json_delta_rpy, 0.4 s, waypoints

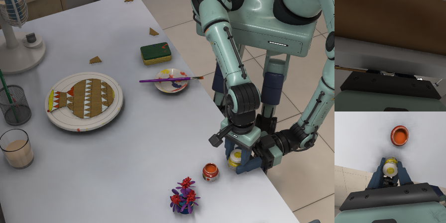R 519 82 803, 0 0 -100, -34 -94 0, 40. L 518 80 765, 71 -70 0, 70 71 0, 42. Camera 1338 224 1910, -61 -26 -75, -35 94 -3

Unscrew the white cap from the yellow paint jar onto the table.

{"right": {"position": {"x": -2.7, "y": -3.2, "z": 5.4}, "rotation": {"roll": 0.0, "pitch": 0.0, "yaw": -0.2}, "grip": 0.32}, "left": {"position": {"x": 0.1, "y": -0.4, "z": -0.4}, "rotation": {"roll": -0.1, "pitch": 0.1, "yaw": 0.1}, "grip": 0.34}}
